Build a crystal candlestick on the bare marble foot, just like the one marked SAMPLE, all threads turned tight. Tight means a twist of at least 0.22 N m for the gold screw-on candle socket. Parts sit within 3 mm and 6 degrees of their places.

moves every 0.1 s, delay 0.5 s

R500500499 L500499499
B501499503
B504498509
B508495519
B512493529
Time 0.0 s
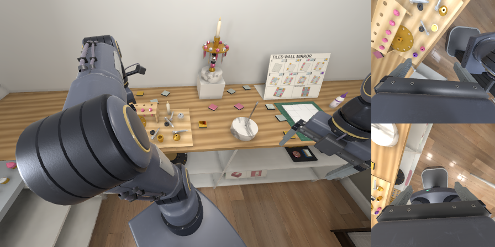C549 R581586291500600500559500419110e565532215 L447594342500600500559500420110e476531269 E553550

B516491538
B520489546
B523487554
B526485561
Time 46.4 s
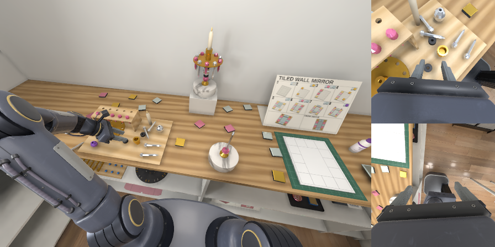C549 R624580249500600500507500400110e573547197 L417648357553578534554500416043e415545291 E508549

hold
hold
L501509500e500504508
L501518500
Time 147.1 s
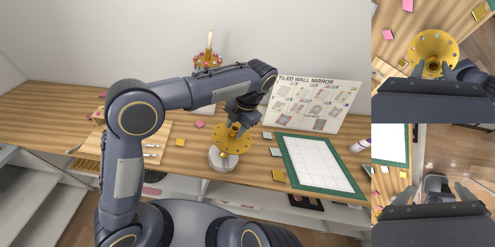C549 R624580249500600500507500400110e572547197 L546604331500600500566500425046e476541295 E508549

L498500500500447500500
L498500500500447500500
L499499500500446500500
L499499499500447500500
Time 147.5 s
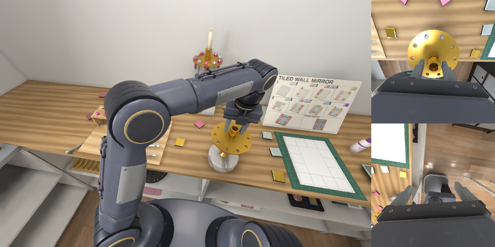C549 R624580249500600500507500400110e572547197 L546604330500600500600500495046e479540290 E508549

L499499499500447500500
L499499500500450500500
L499500500500469500500
hold
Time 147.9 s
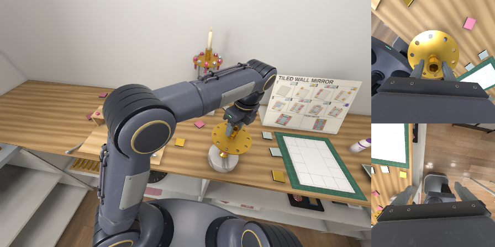C549 R624580249500600500507500400110e572547197 L546604331500600500572500569046e482539286 E508549

hold
hold
L499499499500500500484
hold
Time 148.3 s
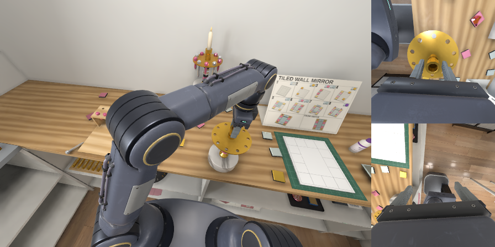C549 R624580249500600500507500400110e572547197 L546604331500600500513500599046e485539282 E508549

hold
hold
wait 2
L498500500500512500493
L498500500500534500504
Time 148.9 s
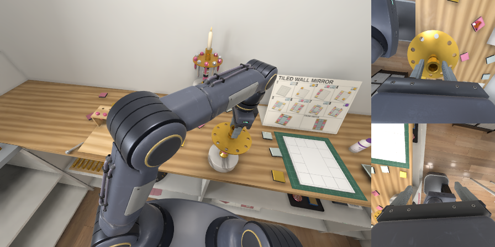C549 R624580249500600500507500400110e572547197 L546604330500600500513500599040e485539282 E508549

L498500499500548500500
L498500499500554500500
L498500499500555500500
L498500499500554500500
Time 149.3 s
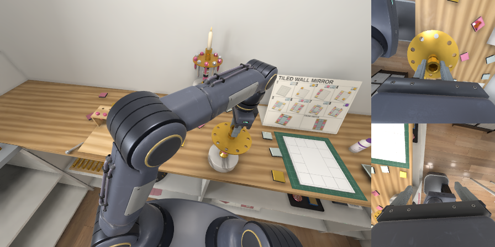C549 R624580249500600500507500400110e572547197 L546604331500600500520500598035e485539282 E508549

L498500498500554500500
L498500498500553500500
L497500498500546500500
L497500498500532500500
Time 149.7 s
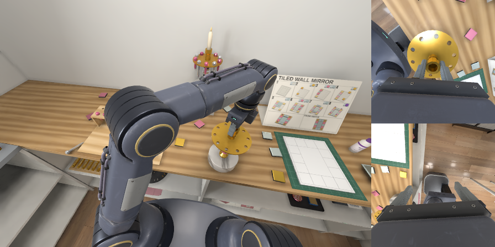C549 R624580249500600500507500400110e572547197 L546604331500600500582500558035e481539287 E508549

L497500498500522500500
L497500498499517500500
L497500498499517500500
L497500498500518500500
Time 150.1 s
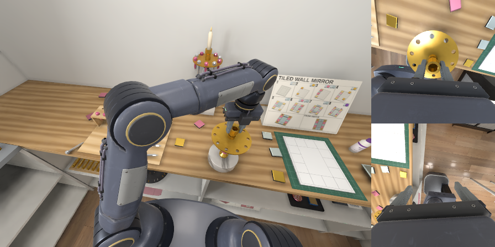C549 R624580249500600500507500400110e572547197 L546604331500600500599500486035e478540291 E508549

L497500499500526500500
L497500499500540501500
L497500499500550501500
L497500499500553501500
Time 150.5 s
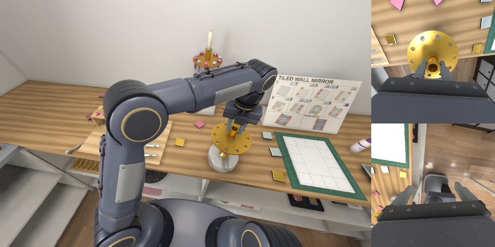C549 R624580249500600500507500400110e572547197 L546604331501600500590500457035e477540293 E508549

L497500499500553501500
L496500499500554501500
L496500499500553501500
L496500500500554501500
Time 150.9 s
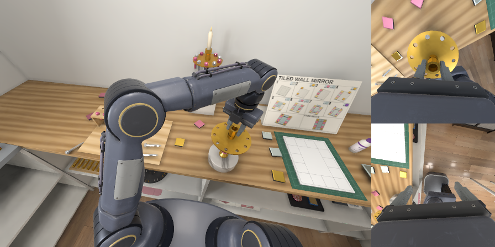C549 R624580249500600500507500400110e572547197 L546604330501600500553500415035e475541296 E508549

L496500500500554501500
L496500500500554501500
L496500500500553501500
L496500501500553500500
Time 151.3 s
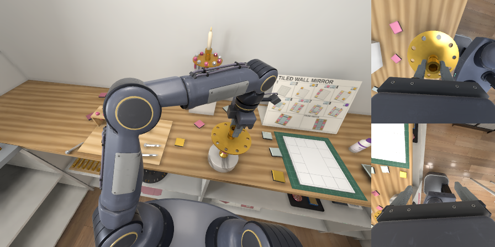C549 R624580249500600500507500400110e572547197 L546604330501600500477500403035e473543300 E508549

L496500501500554500500
L497500501500553500500
L497500501500554501500
L497500501500553500500
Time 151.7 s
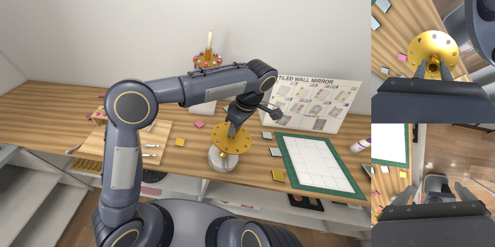C549 R624580249500600500507500400110e572547197 L546604330500600500409500458035e472545305 E508549

L497500501500541500500
L498500501500521500500
hold
hold
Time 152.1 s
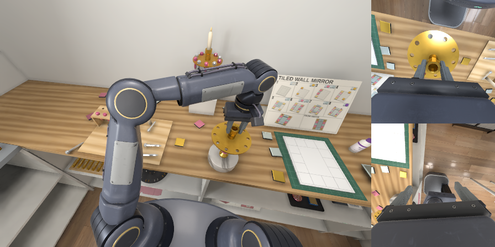C549 R624580249500600500507500400110e572547197 L546604330500600500404500527035e471548310 E508549

L499500500500500500500
hold
hold
hold
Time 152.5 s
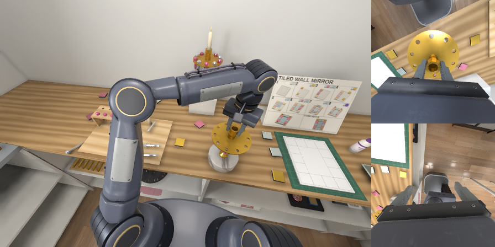C549 R624580249500600500507500400110e572547197 L546604330500600500421500561035e470550312 E508549

hold
hold
hold
hold
L499499500500500500511
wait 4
L498500499500485500500
L498500500500463500500
L498499500500450500500
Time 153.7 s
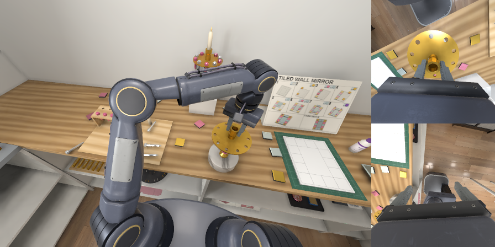C549 R624580249500600500507500400110e572547197 L546604330500600500421500561043e471550312 E508549

L498499500500448500500
L498499499501446500500
L499500499500447500500
L499499499500446500500
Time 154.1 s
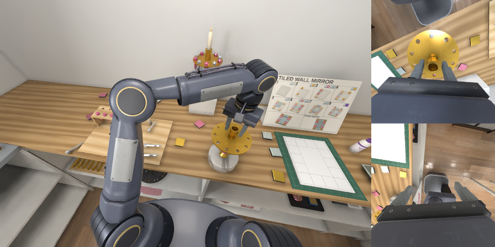C549 R624580249500600500507500400110e572547197 L546604330500600500412500547046e471549310 E508549

L499499499500447500500
L499499499500446500500
L499500500500447500500
L499499500500447500500
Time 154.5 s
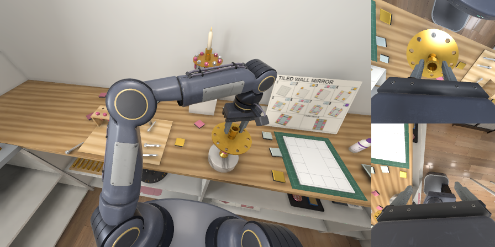C549 R624580249500600500507500400110e572547197 L546604330500600500405500470046e472546306 E508549

L499499499500447500500
L499499499500445500500
L498499499500446500500
L499499499500447500500
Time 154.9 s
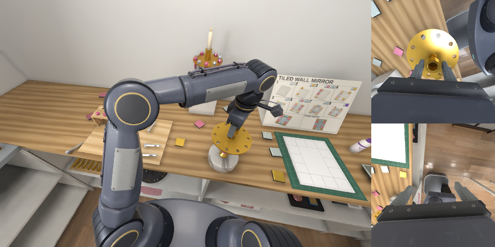C549 R624580249500600500507500400110e572547197 L546604330500600499456499410046e474543301 E508549

L499500500500447500500
L499500500500447500500
L499500499500447500500
L499499499500448500500
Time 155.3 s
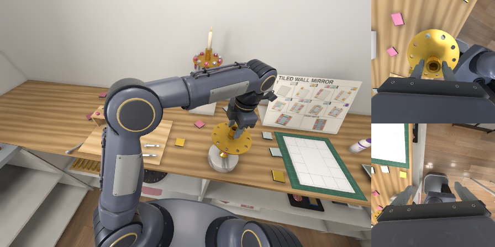C549 R624580249500600500507500400110e572547197 L546604330500600500534500406046e475541296 E508549

L498499499500447500500
L498500500500447500500
L499500500500446500500
L499499499500447500500
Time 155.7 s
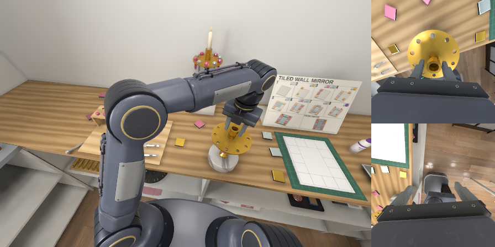C549 R624580249500600500507500400110e572547197 L546604330500600500591500460046e478540292 E508549

L499499499500447500500
L499500500500447500500
L499500500501447500500
L499499499501460500500
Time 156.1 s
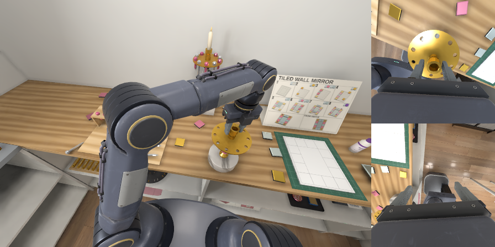C549 R624580249500600500507500400110e572547197 L546604331500600500593500537046e481539287 E508549

L499499499500482500500
hold
L498500500500500500500
hold
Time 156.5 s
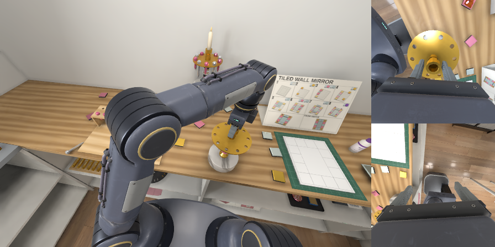C549 R624580249500600500507500400110e572547197 L546604331500600500538500593046e484539282 E508549

L499499500500500500484
hold
hold
hold
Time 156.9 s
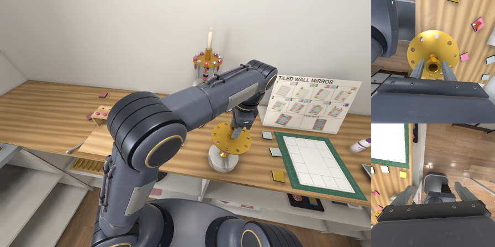C549 R624580249500600500507500400110e572547197 L546604330500600500512500599046e485539281 E508549

hold
hold
L499499500500500500493
L499500500500515500504
L499500500500537500500
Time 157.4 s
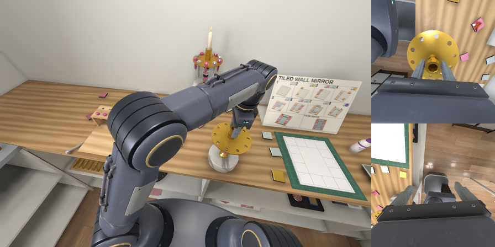C549 R624580249500600500507500400110e572547197 L546604331500600500512500599035e485539282 E508549

L499500499500550499500
L499500499500554499500
L498500499500554500500
L498500498500556500500
L498500498500556500500
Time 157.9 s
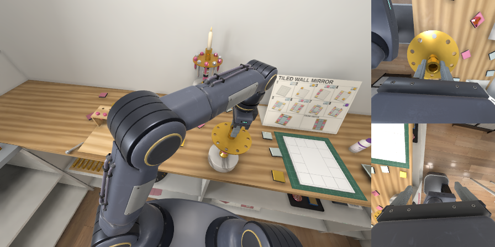C549 R624580249500600500507500400110e572547197 L546604331500600500537500593035e484539283 E508549

L498500498500556500500
L497500498500555500500
L497500498500555500500
L497500498499546500500
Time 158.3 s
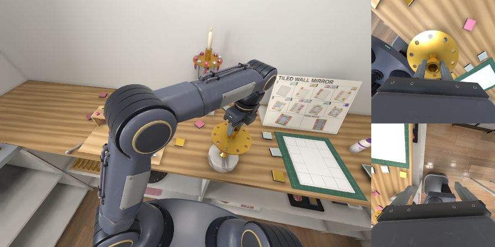C549 R624580249500600500507500400110e572547197 L546604331500600500593500537035e480539288 E508549

L497500498499530501500
L497500498500521501500
L497500498500518500500
L496500499500518500500
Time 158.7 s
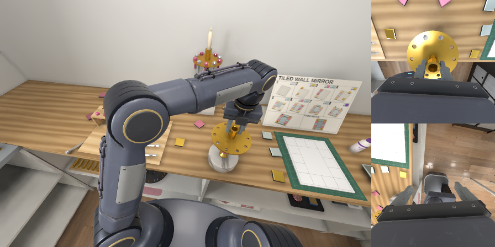C549 R624580249500600500507500400110e572547197 L546604331501600500585500448035e477540293 E508549

L497500499500518501500
L497500499500527501500
L496500499500542501500
L496500499500538501500
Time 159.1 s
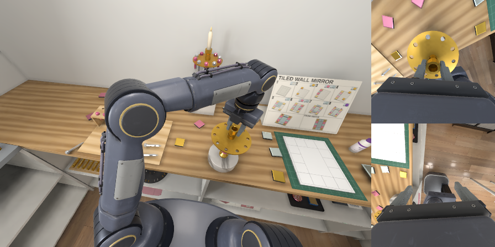C549 R624580249500600500507500400110e572547197 L546604331501600500566500425035e476541295 E508549

L496500499500518501500
hold
hold
L496500500500510501500
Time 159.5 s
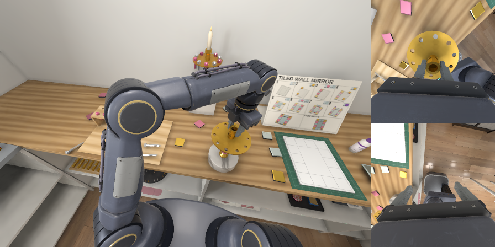C549 R624580249500600500507500400110e572547197 L546604330501600500527500404035e475542298 E508549

L496500500500520501500
L496500500500524501500
L496500500500523501500
L496500500500524501500
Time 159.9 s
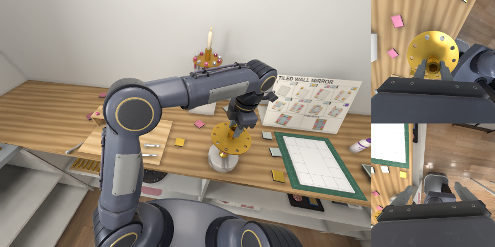C549 R624580249500600500507500400110e572547197 L546604330501600500511500401035e474542298 E508549

L496500500500524501500
L496500500500524501500
L496500500500524501500
L496500500500524501500
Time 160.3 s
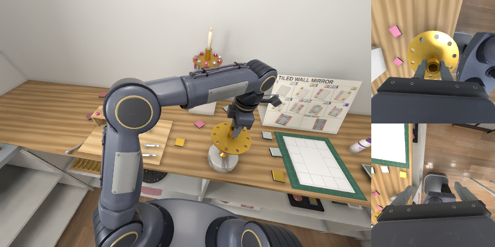C549 R624580249500600500507500400110e572547197 L547604330501600500479500402035e473543300 E508549

L496500501500524500500
L496500501500525500500
L496500501500525501500
L497500500501525501500
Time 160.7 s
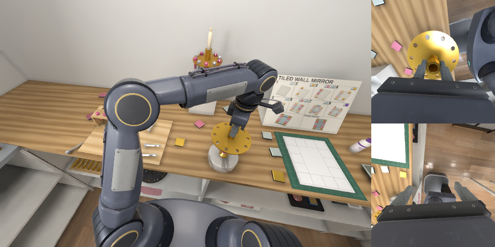C549 R624580249500600500507500400110e572547197 L547604330500600500445500417035e473544303 E508549

L497500501501523501500
L496500501500524500500
L496499501500524500500
L497500501500525500500
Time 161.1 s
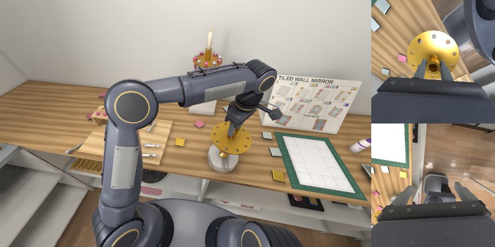C549 R624580249500600500507500400110e572547197 L546604330500600499418500443035e472545305 E508549

L497500501500523500500
L497499501500518500500
L499500500500496500500
hold
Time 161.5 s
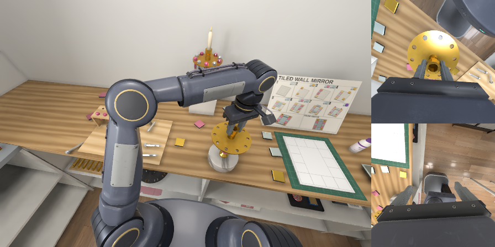C549 R624580249500600500507500400110e572547197 L546604330500600500403500476035e471546307 E508549

hold
L498499500
hold
L498499500500500500490
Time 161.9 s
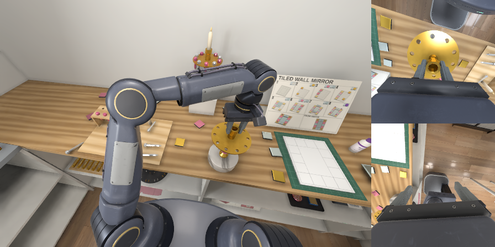C549 R624580249500600500507500400110e572547197 L546604330500600499400500495035e471547308 E508549

L498499500500504500500
L498499500500510500500
L498499500500512500500
L498499500500512500500
hold
L498499500500503500500
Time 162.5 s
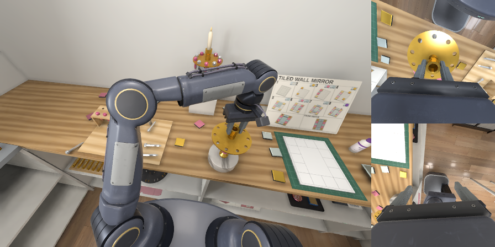C549 R624580249500600500507500400110e572547197 L546604330500600499400500495035e471547308 E508549

hold
hold
L499499500500505500500
L499499500500508500500
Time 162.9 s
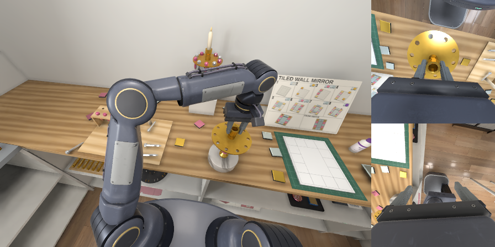C549 R624580249500600500507500400110e572547197 L546604330500600499400500508034e471547309 E508549

L499499500500506500500
hold
hold
L499499500500501500511
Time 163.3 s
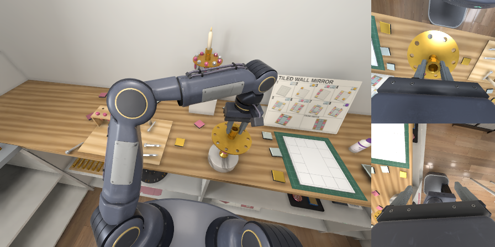C549 R624580249500600500507500400110e572547197 L546604330500600499401500511034e471548309 E508549

hold
hold
hold
hold
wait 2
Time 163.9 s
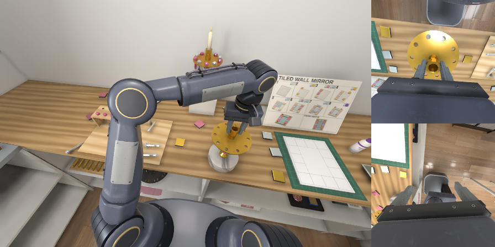C549 R624580249500600500507500400110e572547197 L547604330500600499401500516034e471548309 E508549

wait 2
L497489496
L495478493500499500500
L488470494500495500500
L479471498499491500500
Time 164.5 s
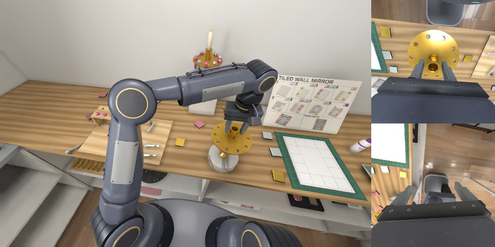C549 R624580249500600500507500400110e572547197 L547604330500600499401500516045e471548309 E508549

L469486502498486500500
L462507505497482500500
L453523509497478500500
L446531510496475499500
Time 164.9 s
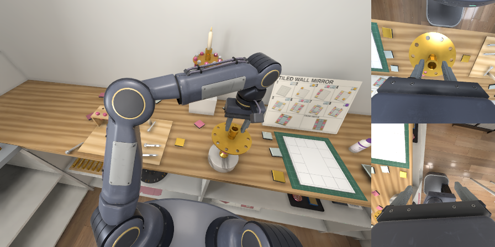C549 R624580249500600500507500400110e572547197 L544596328500600499401500513045e469546307 E508549

L442534510496473499500
L442533510496473499500
L443534511496472498500
L442534511496472498500
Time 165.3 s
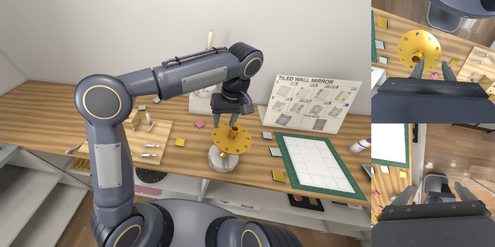C549 R624580249500600500507500400110e572547197 L529597331501600496401500487045e456542304 E508549

L442535511497472498500
L444534511497473498500
L443534512497473497500
L443534512498473497500
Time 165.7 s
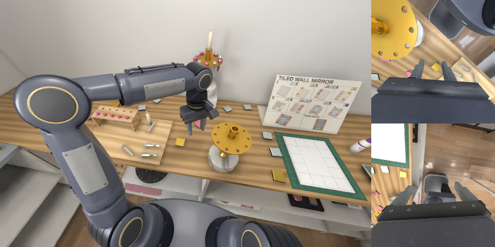C549 R624580249500600500507500400110e572547197 L505612336506599491414500449045e438539296 E508549

L443534512499473497500
L445534512499473497500
L446533512499473496500
L450530511499475497500
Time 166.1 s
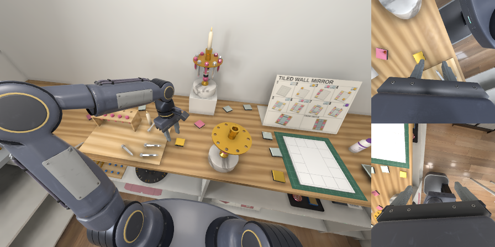C549 R624580249500600500507500400110e572547197 L480628341514598490442500418045e428539290 E508549

L462522509500482498500
L475514506500489499500
L487507503500494500500
hold
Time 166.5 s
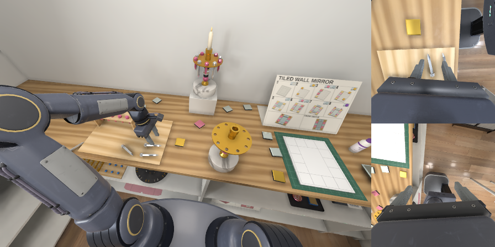C549 R624580249500600500507500400110e572547197 L456643346523597495481500402045e422540289 E508549

L500500499501500500500
hold
hold
hold
